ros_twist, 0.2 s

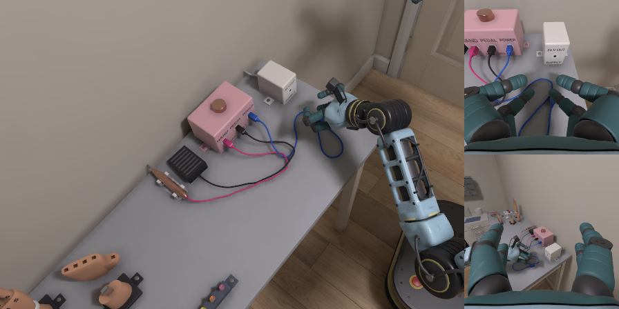R 467 -180 1173, 74 67 -10, 67 -74 -1, 112, tips 19 -66 131, 19 66 131, -19 66 131, -19 -66 131. L 570 14 906, 79 -22 -57, -27 -96 -1, 36, tips 19 26 111, 19 -26 111, -19 -20 131, -19 20 131. Base. Camera 363 552 1726, 35 -36 -86, -87 -46 -16

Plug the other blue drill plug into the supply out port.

right_twist: {linear: {x: 0.000, y: 0.000, z: 0.000}, angular: {x: 0.00, y: 0.00, z: 0.00}}
right_gripper: {position: 0.112}
right_thumb: {thumb_x: 0.000, thumb_y: 0.000, thumb_z: 0.000}
right_index: {index_x: 0.000, index_y: 0.000, index_z: 0.000}
right_middle: {middle_x: 0.000, middle_y: 0.000, middle_z: 0.000}
right_ring: {ring_x: 0.000, ring_y: 0.000, ring_z: 0.000}
left_twist: {linear: {x: -0.068, y: -0.039, z: -0.003}, angular: {x: 0.01, y: -0.01, z: -0.04}}
left_gripper: {position: 0.036}
left_thumb: {thumb_x: 0.000, thumb_y: 0.000, thumb_z: 0.000}
left_index: {index_x: 0.000, index_y: 0.000, index_z: 0.000}
left_middle: {middle_x: 0.000, middle_y: 0.000, middle_z: 0.000}
left_ring: {ring_x: 0.000, ring_y: 0.000, ring_z: 0.000}
cmd_vel: {linear: {x: 0.000, y: 0.000}, angular: {z: 0.00}}
